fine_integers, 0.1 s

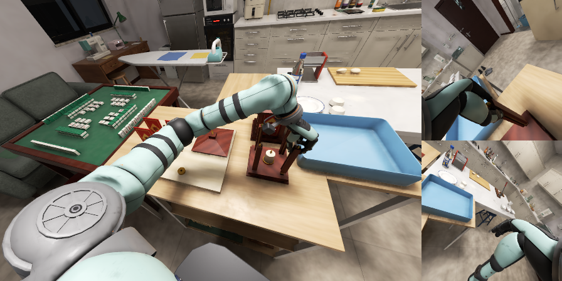R 379 -323 359, 0 0 -100, 92 -40 0, 81, tips 13 -10 103, 18 89 104, 3 90 105. L 508 0 169, -1 0 -100, -20 98 0, 5, tips 13 -27 105, 13 -51 105, 6 -38 52. Base. Head 33 38. Camera 166 46 528, 53 43 -73, 53 -84 -11
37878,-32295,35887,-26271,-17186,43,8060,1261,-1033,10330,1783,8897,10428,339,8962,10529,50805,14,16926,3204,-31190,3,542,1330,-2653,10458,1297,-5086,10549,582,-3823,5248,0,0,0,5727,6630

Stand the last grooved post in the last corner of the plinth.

37865,-32292,35888,-26277,-17190,50,8060,1258,-1031,10331,1785,8896,10429,337,8960,10529,50778,-44,16772,3338,-31167,-12,0,1479,-4076,10031,1564,-3526,9975,580,-3829,5246,0,-1,-2,5707,6612
